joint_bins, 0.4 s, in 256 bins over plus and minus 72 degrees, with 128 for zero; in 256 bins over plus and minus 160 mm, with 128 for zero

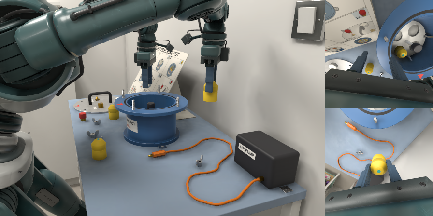R joints 111 18 -109 77 -68 83 -85, 519 -72 205, -1 -1 -100, 64 77 -1, 39. L joints 112 51 -112 115 -79 81 -149, 411 210 161, 0 1 -100, -50 -86 -1, 58. Torso joints 368. Base. Camera 112 -754 402, 33 89 -32, 94 -35 0

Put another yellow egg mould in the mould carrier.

128 113 131 106 132 136 130 79 128 128 128 128 128 127 128 135 128 128 128 128
